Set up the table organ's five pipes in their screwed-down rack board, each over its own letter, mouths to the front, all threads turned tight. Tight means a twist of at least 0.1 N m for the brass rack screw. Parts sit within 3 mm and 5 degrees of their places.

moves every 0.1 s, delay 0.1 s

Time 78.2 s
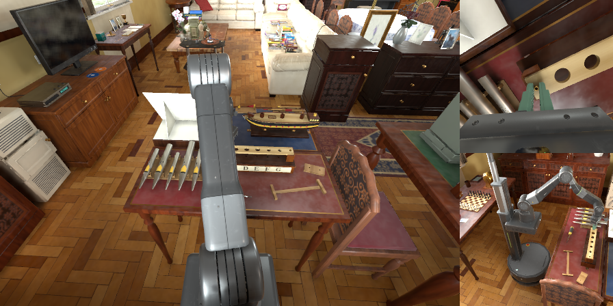C543 R496673443500600501579500439009e490553373 E500543

R502499498500559500500
R502499498499559500500
R502499498500558500500
R502499498500558500500
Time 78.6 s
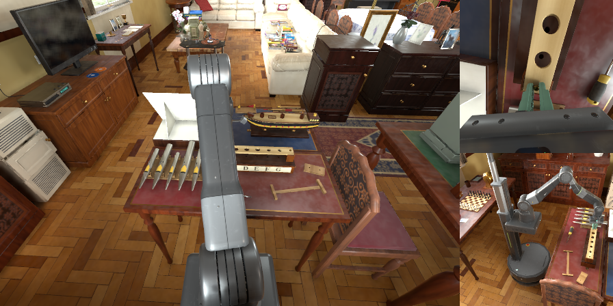C543 R496673443500600501502501400009e490553373 E500543

R502499498500559500500
R502499498500559500500
R502499498500559500500
R502499498500555500510
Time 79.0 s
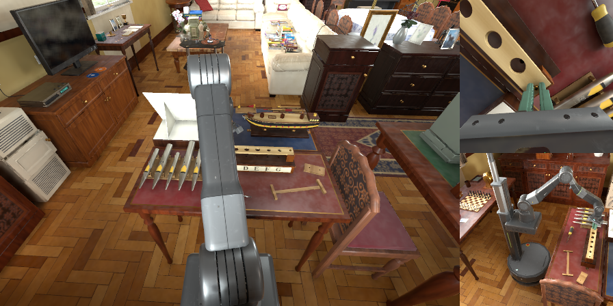C543 R496673443500600500423500436009e490553373 E500543

R502499498500534500508
R502499498499512500500
hold
hold
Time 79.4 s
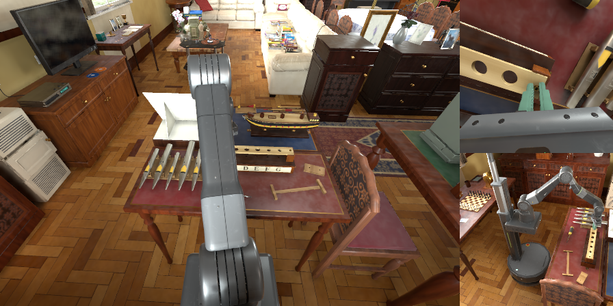C543 R496673443500600500408500462017e490553373 E500543

hold
R500500500500496499500
R500500500500475500500
R500499499500453500500
